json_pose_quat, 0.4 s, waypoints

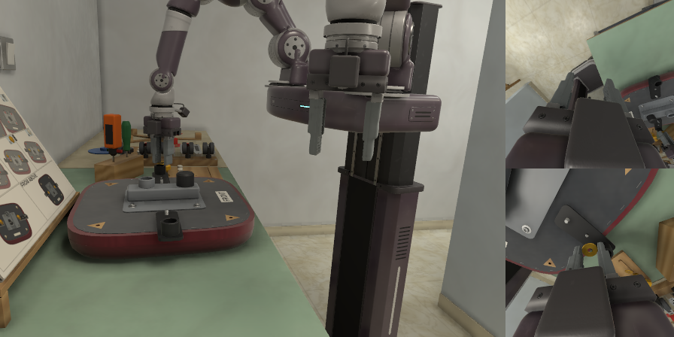R 409 -269 919, 0 -1 -100, 68 -73 1, 29. L 298 404 1073, 0 1 -100, 70 -71 0, 58. Base. Camera 606 806 1156, -40 -89 -23, -92 40 4
{"right": {"position": [0.409, -0.269, 0.919], "rotation": [0.005, 0.930, 0.367, -0.002], "gripper": 0.029}, "left": {"position": [0.298, 0.404, 1.073], "rotation": [0.003, -0.925, -0.381, -0.001], "gripper": 0.058}, "base": [0.000, 0.000, 0.000]}

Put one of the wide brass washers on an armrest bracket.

{"right": {"position": [0.422, -0.209, 0.903], "rotation": [-0.001, 0.899, 0.437, 0.001], "gripper": 0.028}, "left": {"position": [0.298, 0.403, 1.073], "rotation": [0.002, -0.925, -0.381, -0.001]}}
